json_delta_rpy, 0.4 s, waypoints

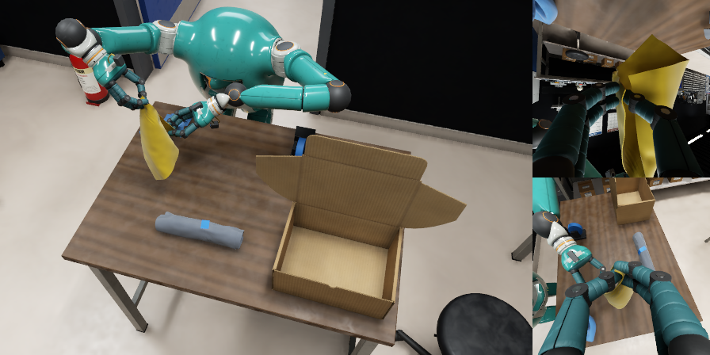R 577 -65 373, 11 69 -71, 99 -17 0, 0, tips 0 -5 143, 12 -2 143, -12 5 144. L 506 -42 194, 45 -78 -43, 87 50 0, 1, tips 0 8 145, 12 -11 146, -12 -10 146. Base. Camera 1321 470 1184, -58 -15 -80, -25 97 1

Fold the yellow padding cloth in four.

{"right": {"position": {"x": 0.0, "y": -0.2, "z": 0.0}, "rotation": {"roll": 0.0, "pitch": 0.0, "yaw": 0.1}, "thumb": {"thumb_x": 0.0, "thumb_y": 18.4, "thumb_z": -11.8}, "index": {"index_x": 0.0, "index_y": -9.5, "index_z": -5.1}, "middle": {"middle_x": 0.0, "middle_y": -15.5, "middle_z": -7.7}}, "left": {"position": {"x": 0.1, "y": 0.2, "z": 0.2}, "grip": 0.00, "thumb": {"thumb_x": 0.0, "thumb_y": -6.3, "thumb_z": 0.0}, "index": {"index_x": 0.0, "index_y": 6.1, "index_z": 0.1}, "middle": {"middle_x": 0.0, "middle_y": 7.0, "middle_z": 0.1}}}
